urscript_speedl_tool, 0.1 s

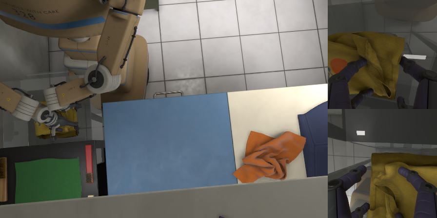R -426 1212 62, 14 97 -22, -99 12 -10, 60, tips 0 -38 146, 0 38 146. L -435 1215 156, -20 98 -3, 97 21 10, 59, tips 0 38 146, 0 -37 147. Base. Camera 1972, 0 99 12, 100 0 0

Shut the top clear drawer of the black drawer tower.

speedl(in_tool([0.000, 0.000, 0.000, 0.00, 0.00, 0.00]), a=5) # right
rq_move(133) # right
set_thumb([0.000, 0.000, 0.000]) # right
set_index([0.000, 0.000, 0.000]) # right
speedl(in_tool([-0.001, 0.024, -0.004, -0.08, 0.02, -0.02]), a=5) # left
rq_move(161) # left
set_thumb([0.000, -0.064, -0.010]) # left
set_index([0.000, 0.090, -0.020]) # left
set_base([0.000, 0.000, 0.00])
